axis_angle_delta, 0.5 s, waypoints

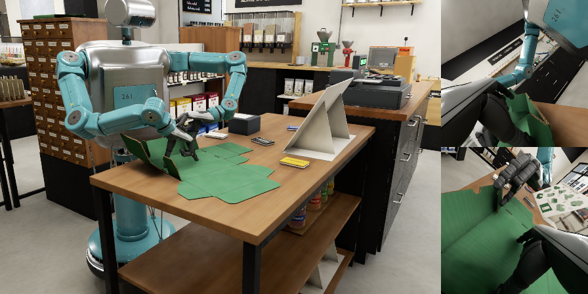R 550 -39 12, 1 -1 -100, 9 100 -1, 74, tips 15 -14 121, 15 108 123, 6 44 74. L 446 27 73, -7 -63 -77, 9 77 -64, 60, tips 15 5 123, 15 -96 125, 6 -44 74. Base. Camera 1520 -668 425, -73 61 -30, 64 77 0

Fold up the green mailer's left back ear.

right position: 0.0 0.0 -2.0; rotation: 0.89 0.44 0.14 1.1; gripper: 5.9; thumb: -0.3 0.8 0.1; index: 0.0 0.5 -0.3; middle: 0.0 0.0 0.0
left position: 2.1 4.3 3.8; rotation: 0.72 0.00 0.69 16.6; gripper: 3.3; thumb: 0.1 -1.9 -1.4; index: 0.1 1.9 -1.7; middle: 0.0 0.0 0.0
base: 0.0 0.0 0.0
